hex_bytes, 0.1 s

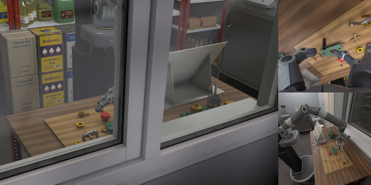R 8 694 1301, 0 100 0, -100 0 3, 45, tips 0 -36 158, 30 125 157, 0 33 160, -30 124 157. Base. Camera 1641, 2 43 90, 100 -6 0

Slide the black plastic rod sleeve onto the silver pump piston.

7FF805854800800800B9D8008187FF8008008008007CB801800800800800800800
